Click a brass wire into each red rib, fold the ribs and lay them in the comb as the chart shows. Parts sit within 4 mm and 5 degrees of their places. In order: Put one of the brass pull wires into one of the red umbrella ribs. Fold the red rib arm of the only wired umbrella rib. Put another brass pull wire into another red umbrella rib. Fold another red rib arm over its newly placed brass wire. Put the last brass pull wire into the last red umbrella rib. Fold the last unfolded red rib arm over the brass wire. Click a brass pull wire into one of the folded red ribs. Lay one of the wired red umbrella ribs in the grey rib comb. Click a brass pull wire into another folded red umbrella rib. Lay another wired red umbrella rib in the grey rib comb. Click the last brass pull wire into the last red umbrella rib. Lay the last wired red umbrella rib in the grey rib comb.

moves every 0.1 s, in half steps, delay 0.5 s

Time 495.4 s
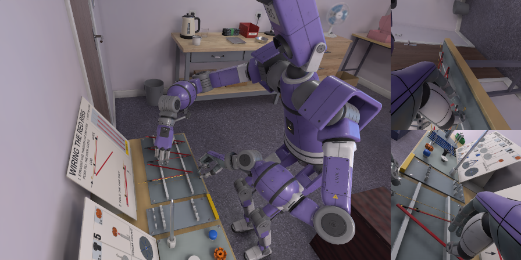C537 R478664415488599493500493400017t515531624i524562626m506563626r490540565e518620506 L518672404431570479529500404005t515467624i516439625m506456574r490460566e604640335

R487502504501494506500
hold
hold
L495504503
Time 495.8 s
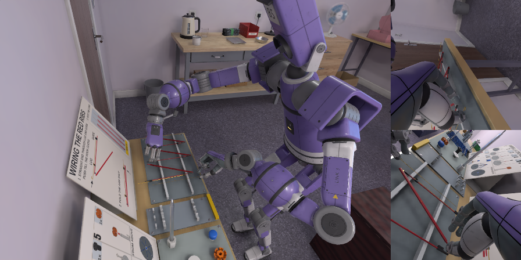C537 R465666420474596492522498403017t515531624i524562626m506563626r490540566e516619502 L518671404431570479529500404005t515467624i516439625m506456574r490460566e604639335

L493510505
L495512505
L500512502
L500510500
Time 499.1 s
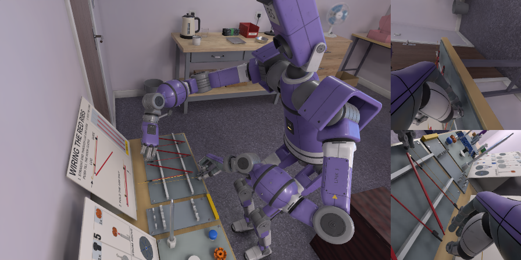C537 R462666420470595491527500404017t515531624i524562626m506563626r490540566e516619502 L517675404431570479529500404000t515461624i517448626m506456574r490460565e605640335

L502496500499500508500
L504490501495500517500
L504486501492500525500
L504482503491500529500
L504488503493500521500
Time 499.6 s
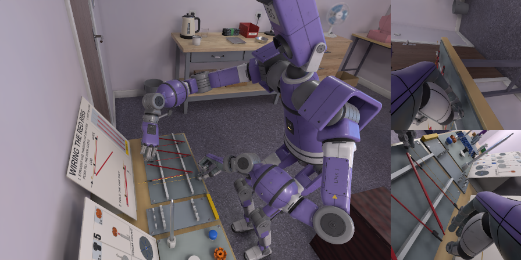C537 R462666420470595491527500404017t515531624i524562626m506563626r490540566e516619502 L517675404431570479529500404000t515462624i517449626m506456571r490460563e605640335

hold
hold
L497500518500502500500
L496498540500502498500
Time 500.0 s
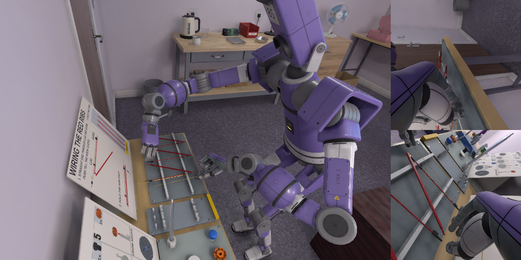C537 R462666420470595491527500404017t515531624i524562626m506563626r490540566e516619502 L517672404423559476529500404000t515462624i517449626m506456571r490460562e611643337

L494498564501502496500
L494498578501502496500
L495498584503504496500
L495496586503504494500
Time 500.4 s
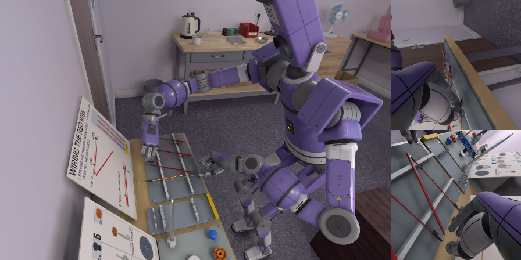C537 R462666420470595491527500404017t515531624i524562626m506563626r490540566e516619502 L517671404419553475529500404000t515462624i517449626m506456571r490460562e611644338

L494496576
L495500560501502496500
L498508542
L500514526500502498500
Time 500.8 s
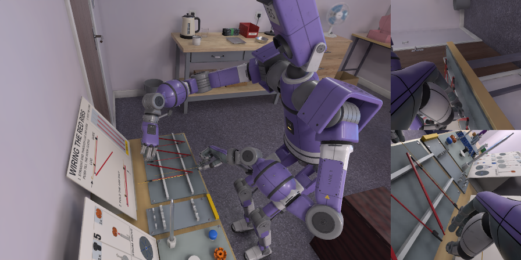C537 R462666420470595491527500404017t515531624i524562626m506563626r490540566e516619502 L516671418420555477528500404000t515462624i517449626m506456571r490460562e604653349

R500500500 L500512512
hold
hold
hold
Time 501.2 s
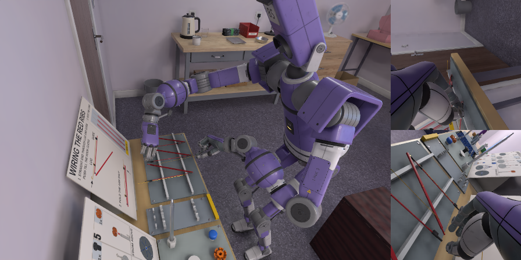C537 R462666420470595491527500404017t515531624i524562626m506563626r490540566e516619502 L515671433421558479526500403000t515462624i517449626m506456571r490460562e598658360

L500502500499502504500
L498502500499502506500
L498502500499502504500
hold
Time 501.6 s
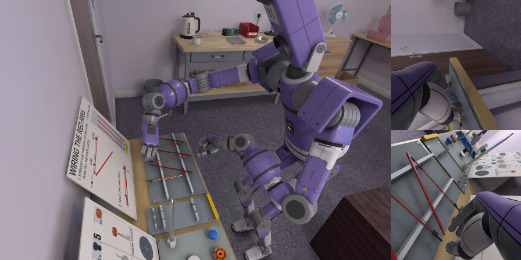C537 R462666420470595491527500404017t515531624i524562626m506563626r490540566e516619502 L515672435421558479525500403000t515462624i517449626m506456571r490460562e598659361

hold
hold
L498500498
L496498497
L494496497
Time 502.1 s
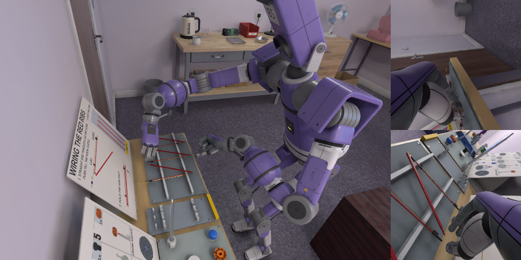C537 R462666420470595491527500404017t515531624i524562626m506563626r490540566e516619502 L515673435419556480524500403000t515462624i517449626m506456571r490460562e599659361

L496496499
L498498500
hold
hold
L498498500
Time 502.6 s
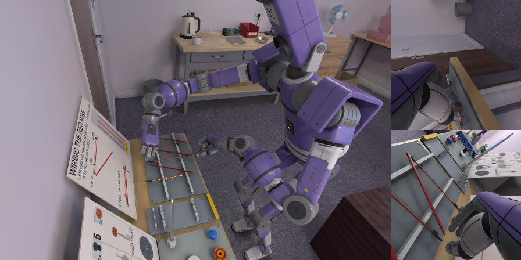C537 R462666420470595491527500404017t515531624i524562626m506563626r490540566e516619502 L514672435419556480524500403000t515462624i517449626m506456571r490460562e598659360

hold
L498498500
hold
hold
hold
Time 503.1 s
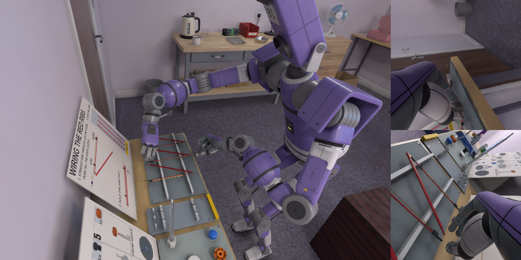C537 R462666420470595491527500404017t515531624i524562626m506563626r490540566e516619502 L514672434419556480524500403000t515462624i517449626m506456571r490460562e598658360

L502500502
L504498503
hold
hold
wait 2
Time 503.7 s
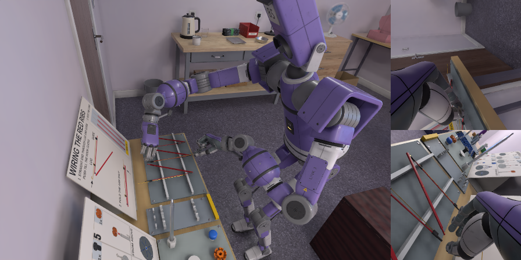C537 R462666420470595491527500404017t515531624i524562626m506563626r490540566e516619502 L514672435419556480524500403000t515462624i517449626m506456571r490460562e597658361

L498502498
hold
hold
hold
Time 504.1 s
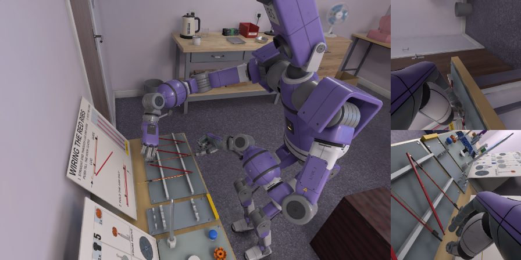C537 R462666420470595491527500404017t515531624i524562626m506563626r490540566e516619502 L514671435419556480524500403000t515462624i517449626m506456571r490460562e598658361

hold
L498498500
hold
hold
hold
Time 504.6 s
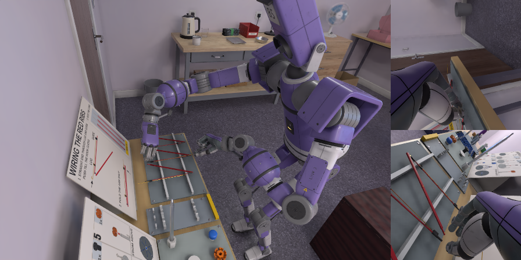C537 R462666420470595491527500404017t515531624i524562626m506563626r490540566e516619502 L514672434419556480524500403000t515462624i517449626m506456571r490460562e598658360

hold
L502500502
hold
hold
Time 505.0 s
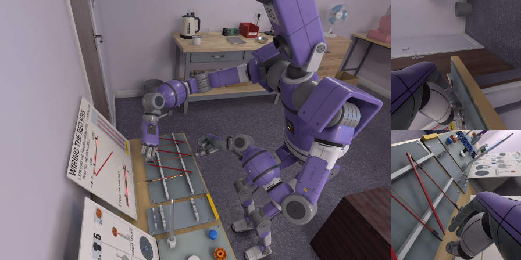C537 R462666420470595491527500404017t515531624i524562626m506563626r490540566e516619502 L514671434419556480524500403000t515462624i517449626m506456571r490460562e597658360

hold
hold
L502498500
hold
hold
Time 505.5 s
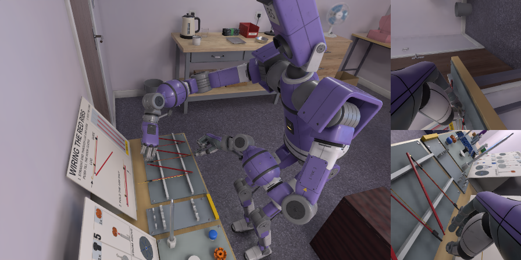C537 R462666420470595491527500404017t515531624i524562626m506563626r490540566e516619502 L514671435419556480524500403000t515462624i517449626m506456571r490460562e597658361

hold
L492500499
L486500496
L488500496
hold
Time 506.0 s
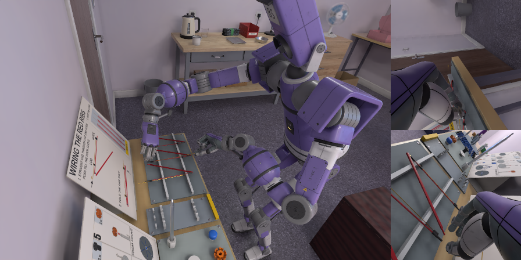C537 R462666420470595491527500404017t515531624i524562626m506563626r490540566e516619502 L514671435419556480524500403000t515462624i517449626m506456571r490460562e597658361

L498504500
L498510500
L500516500
L500518500
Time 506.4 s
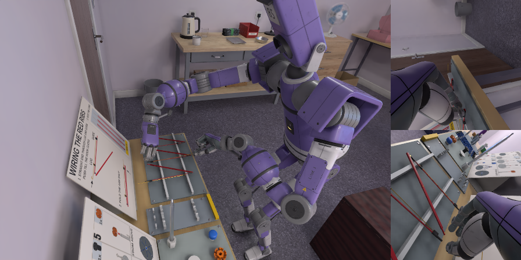C537 R462666420470595491527500404017t515531624i524562626m506563626r490540566e516619502 L512671434419556480524500403000t515462624i517449626m506456571r490460562e596658360

L500512500
hold
hold
hold
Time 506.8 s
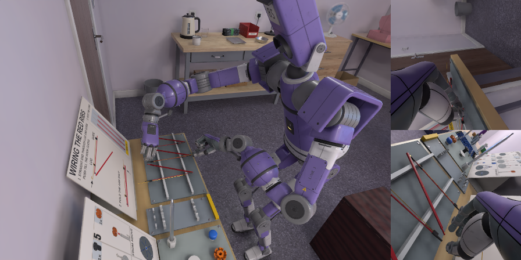C537 R462666420470595491527500404017t515531624i524562626m506563626r490540566e516619502 L512673434420556480524500403000t515462624i517449626m506456571r490460562e597658361

L506500501e501496496
L514498502
L516496504
L512496504
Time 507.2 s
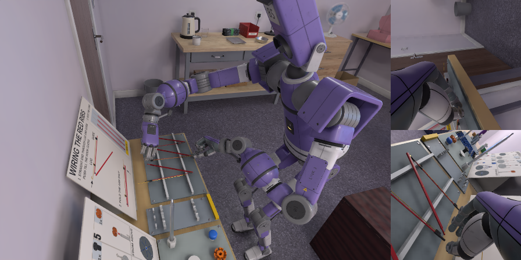C537 R462666420470595491527500404017t515531624i524562626m506563626r490540566e516619502 L512675434419556480524500403000t515462624i517449626m506456571r490460562e597658361

L508492503
L506490501
hold
hold
hold
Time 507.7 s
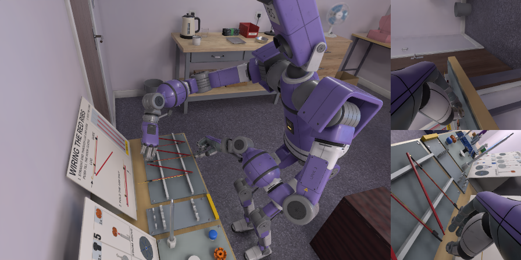C537 R462666420470595491527500404017t515531624i524562626m506563626r490540566e516619502 L514674435419556480524500403000t515462624i517449626m506456571r490460562e599658360

L498500500500500502500
L496502499499500506500
hold
hold
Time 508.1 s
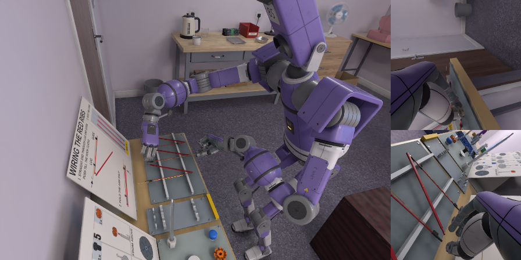C537 R462666420470595491527500404017t515531624i524562626m506563626r490540566e516619502 L515673435419556480524500403000t515462624i517449626m506456571r490460562e599658360

hold
L498496498
L496494499
L496496499
hold
